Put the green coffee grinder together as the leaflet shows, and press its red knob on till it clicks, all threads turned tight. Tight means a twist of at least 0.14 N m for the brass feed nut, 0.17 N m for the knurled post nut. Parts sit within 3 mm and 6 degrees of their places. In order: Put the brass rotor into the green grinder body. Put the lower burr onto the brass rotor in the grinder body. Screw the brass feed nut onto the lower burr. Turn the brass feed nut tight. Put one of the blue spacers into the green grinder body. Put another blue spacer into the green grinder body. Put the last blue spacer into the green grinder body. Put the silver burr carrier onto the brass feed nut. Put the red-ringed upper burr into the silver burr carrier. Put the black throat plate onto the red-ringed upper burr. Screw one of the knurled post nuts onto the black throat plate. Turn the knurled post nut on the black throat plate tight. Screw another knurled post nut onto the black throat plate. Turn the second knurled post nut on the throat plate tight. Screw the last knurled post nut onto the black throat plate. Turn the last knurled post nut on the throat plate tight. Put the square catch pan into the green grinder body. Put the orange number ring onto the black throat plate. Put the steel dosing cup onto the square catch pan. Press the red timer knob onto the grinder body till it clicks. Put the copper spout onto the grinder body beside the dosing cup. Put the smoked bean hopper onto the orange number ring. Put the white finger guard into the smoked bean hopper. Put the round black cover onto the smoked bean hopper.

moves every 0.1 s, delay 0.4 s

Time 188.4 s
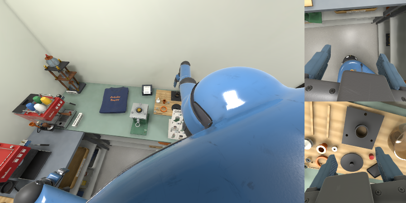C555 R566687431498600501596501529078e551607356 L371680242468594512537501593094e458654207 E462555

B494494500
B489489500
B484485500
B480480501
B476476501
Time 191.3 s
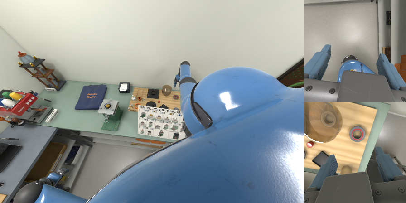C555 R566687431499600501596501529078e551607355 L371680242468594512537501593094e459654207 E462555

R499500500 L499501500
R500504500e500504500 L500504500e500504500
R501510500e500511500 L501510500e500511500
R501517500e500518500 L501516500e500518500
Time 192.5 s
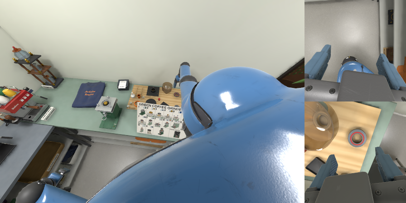C555 R566689431498600501596501529078e552605357 L370682242468594512537501593094e459654207 E462555

R500519500e500522499 L500518500e499520500
R500520500e500519500 L500520500e500520500
R500520500e500519500 L500520500e500520500
R500519500e500520500 L500520500e500520500
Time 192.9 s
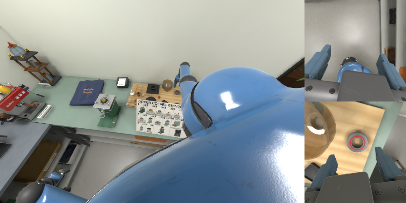C555 R566689431498600501596501529078e551605357 L371682242468594512537501593094e459654207 E462555

R500518500e500522499 L500518500e499520500
R500514500e499528496 L500514500e498520501
R500507500e499521496 L500507500e498514501
hold
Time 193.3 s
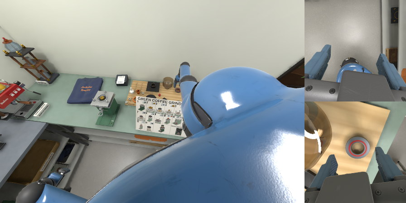C555 R566689431498600501596501529078e551605357 L371682242468594512537501593094e459654207 E462555

hold
L500501499
hold
hold
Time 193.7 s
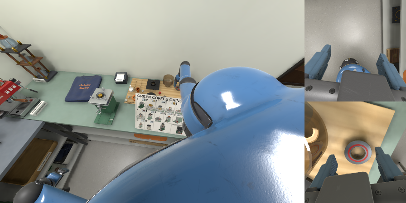C555 R566687432498600501596501529078e551607355 L371680242468594512537501593094e458654207 E462555

R502505499501503500500
R504510498501506500500
R504513497501506500500
R504513497502505499500
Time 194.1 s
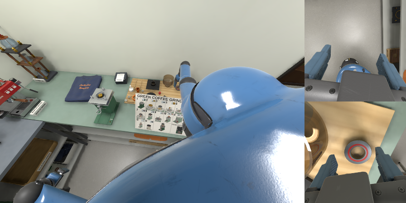C555 R566687432498600501596501529078e551607356 L370680242468594512537501593094e458654207 E462555

R502513497501503499500
R500509498
R499504499
hold
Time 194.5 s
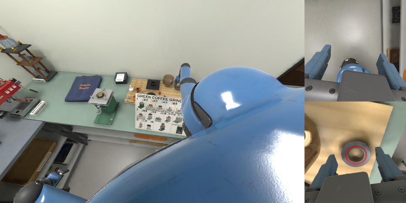C555 R567692430499600503598500521078e552609354 L370680242468594512537501593094e458654207 E462555

hold
R500499500500500500475
hold
hold
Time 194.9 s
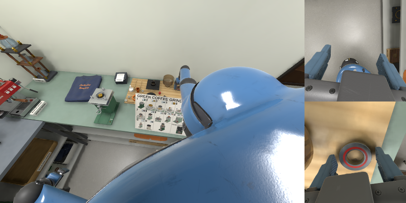C555 R567695430500600503598500520078e552608355 L371680242468594512537501593094e458654207 E462555

hold
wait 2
R500498500
R501491502499500501493
R501480503498500501504
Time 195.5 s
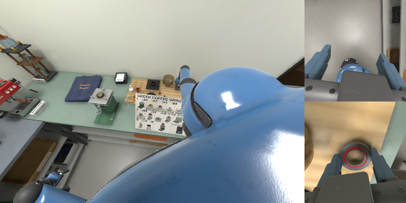C555 R567695430500600503598500520059e552608355 L371680242468594512537501593094e458654207 E462555

R498464501496498500500
R494453497494497500500
R488448496493497501500
R481450494493498501500
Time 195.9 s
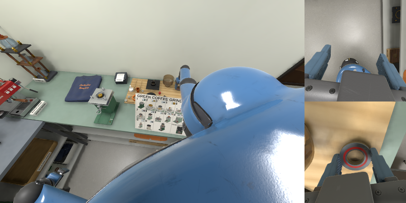C555 R568692430499600502598501520059e552606355 L370680242468594512537501593094e458654207 E462555

R471456495494498501500
R462464497495498501500
R455472499496499501500
R450479499497500501500
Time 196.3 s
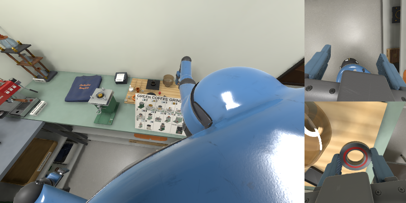C555 R564672430498600493597503523059e549608355 L370680242468594512537501593094e458654207 E462555

R448485499
R447489499
R447492498
R447493497
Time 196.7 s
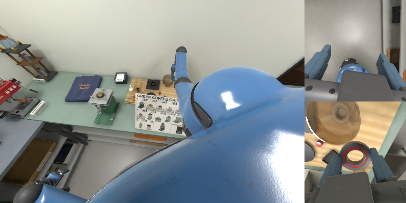C555 R546658428497599487597506525059e540607357 L370680242468594512537501593094e458654207 E462555

R447494496
R448495494501500501500
R449495492
R448495490501500500500
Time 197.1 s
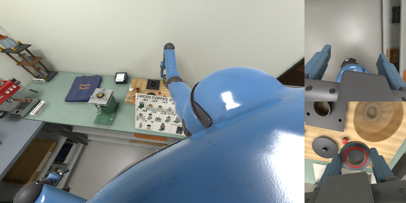C555 R523654428497599486597506525059e528607357 L371680242468594512537501593094e458654207 E462555

R448494489
R449494487501500500500
R450494485502500500500
R450494483
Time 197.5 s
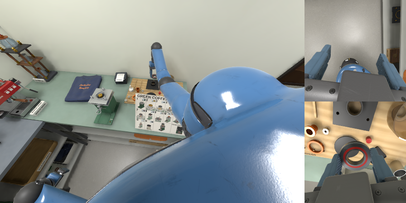C555 R499652425497599487597506525059e517607355 L371680242468594512537501593094e458654207 E462555

R451493482502500501500
R452492480502500501500
R453493478502501500500
R453492476502501500500
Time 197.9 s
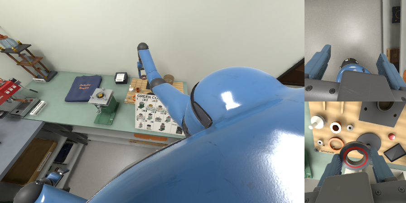C555 R476650419498599489597505525059e505606351 L371680242468594512537501593094e459654207 E462555

R454492475502500500500
R455492473502500500500
R457491472502500500500
R458491470502500500500
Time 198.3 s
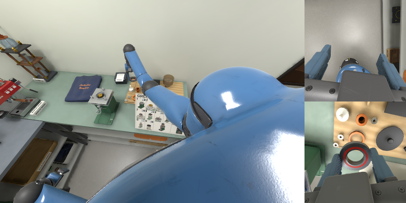C555 R455647409497600492597504524059e494607346 L371680242468594512537501593094e458654207 E462555

R458491469502500500500
R459491468502500500500
R460491467502501500500
R460493467503501500500
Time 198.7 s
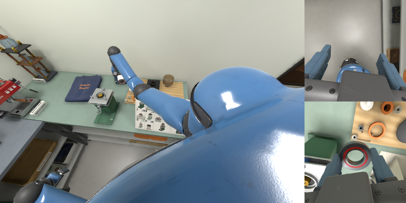C555 R435643397498600496597503524059e484606339 L371680242468594512537501593094e459654207 E462555

R462497467503500500500
R466502469502500499500
R477506479
R489508490501500500500
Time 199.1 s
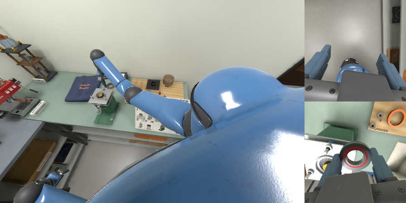C555 R417640383498600499597502523059e474603331 L371680242468594512537501593094e459654207 E462555

R497506497
R500503499
R500501499
R500501499501500500500
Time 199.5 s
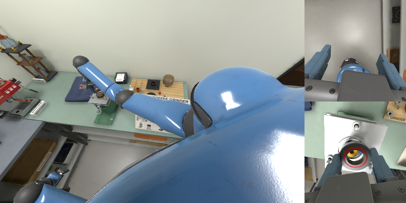C555 R404642372500600502597500523059e468601325 L371680243468594512537500593094e459654208 E462555

hold
hold
R500498500
hold
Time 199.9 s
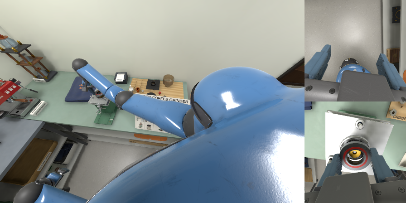C555 R403644371499600503597500523059e468602324 L370680242468594512537501593094e458654207 E462555

hold
hold
hold
R501498499
hold
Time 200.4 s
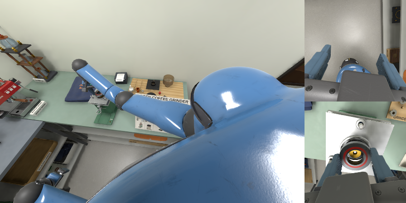C555 R403644371499600503597500523059e468602324 L371680242468594512537501593094e459654207 E462555

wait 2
R500500500
R500501500
R500503499
R500504499
R500504499
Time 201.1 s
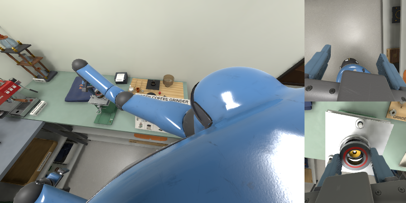C555 R403644371499600503597500523059e468602324 L371680242468594512537501593094e459654207 E462555

R500504500
R500504500
R501504500
R501504500
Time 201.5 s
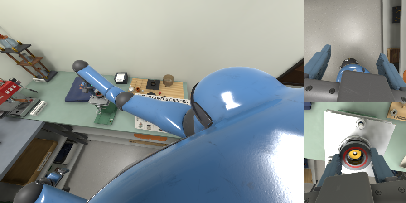C555 R403646370499600503597500523059e468603324 L371680242468594512537501593094e459654207 E462555

R500504500
R500503499
hold
hold
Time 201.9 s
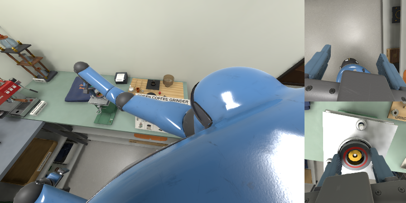C555 R403648371499600503597500523059e468604324 L371680242468594512537501593094e459654207 E462555

R500500499500501500512
hold
R500500500
hold
hold
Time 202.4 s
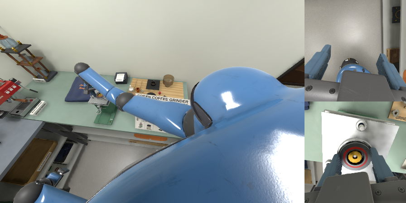C555 R403649371499600503597500523059e468604324 L371680242468594512537501593094e458654207 E462555

hold
hold
hold
R501498500 L500498500
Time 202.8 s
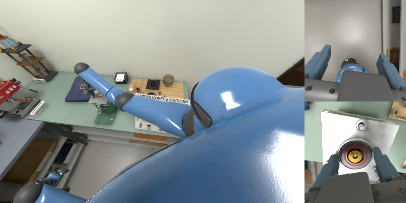C555 R403649371499600503597500523071e468604324 L371680242468594512537501593094e459654207 E462555

R500492500e500492500 L500492500e500492500
R500484500e500483500 L500484500e500483500
R500477499e500478500 L500477500e500479500
R501473499e500478501 L501474499e498479501
R501475500e500478501 L501475499e499480500
R500479500e500479501 L500479500e500480500
R500481500e500480500 L500481500e500480500
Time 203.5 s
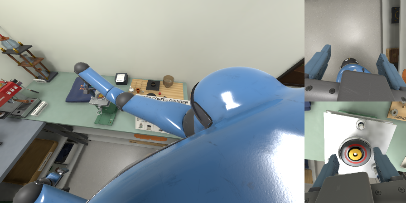C555 R403649371499600503597500523071e468602324 L370680242468594512537501593094e458652207 E462555

R500481500e500480500 L500481500e500480500
R500485500e501481500 L500484500e502480499
R501492499e501487500 L500492500e502485499
hold
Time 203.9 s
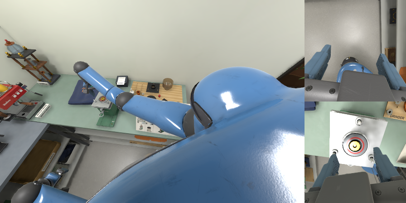C555 R403647371499600503597500523071e468602324 L370678242468594512537501593094e458653208 E462555

R500500500
hold
hold
R510500506
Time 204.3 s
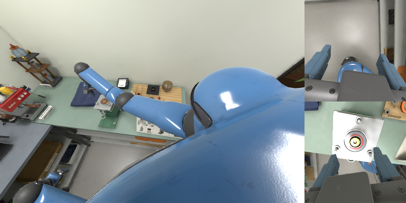C555 R403649370500600503597500523071e468604324 L370681242468594512537501593094e459654208 E462555

R523502513501499501500
R535505521502499501500
R542506526503499501500
R545507528503499501500
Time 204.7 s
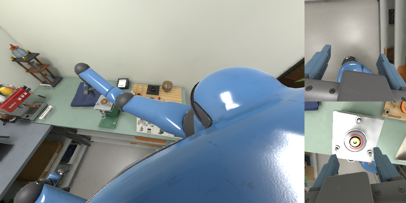C555 R404649371499600503597500523071e470605324 L371681242468594512537501593094e459654207 E462555

R545507528502499500500
R545507527502499500500
R545507527503499501497
R545507528503499501500
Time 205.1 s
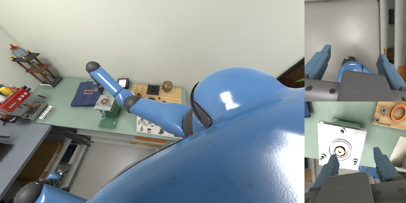C555 R419652381497600507597501524071e481616327 L370680242468594512537501593094e458654207 E462555

R545506528503499500500
R545507527503499500500
R545507528503500501500
R545507528503500501500
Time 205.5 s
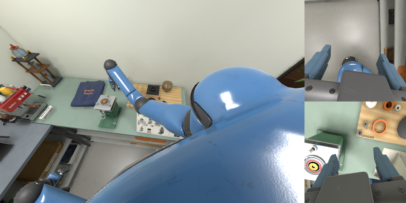C555 R440655393496599511597501526071e493624330 L371681242468594512537500593094e459654207 E462555

R545507527504499500500
R545507527504499500500
R544507528503499501500
R545507528503499501500
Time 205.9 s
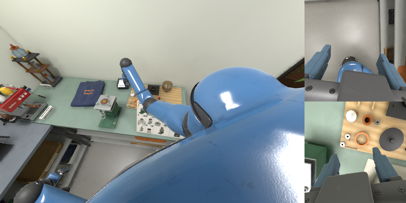C555 R460658406494599515596502527068e503627333 L370680242468594512537501593094e459654207 E462555

R545507527503499500500
R545508527503499500500
R545508528503500501500
R544508528504500501500
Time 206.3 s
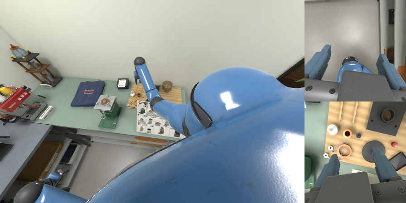C555 R480662419493598519596501529068e513628337 L370680242468594512537500593094e459654208 E462555

R544509527504499500500
R544511527503499500500
R544513527503499501500
R541518525504499501500
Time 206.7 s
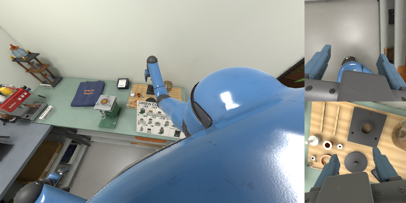C555 R500665431491597524596501529068e523626342 L370680242468594512537501593094e459654207 E462555

R535521522504499501500
R521519513
R509515506502500500500
R502509502
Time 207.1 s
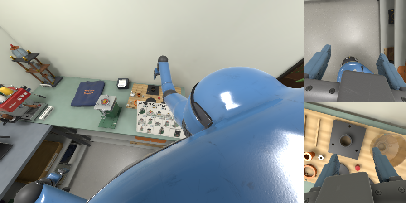C555 R519671443490595528595501531068e532620348 L370680242468594512537500593094e459654207 E462555

R500503500
hold
hold
R500500500
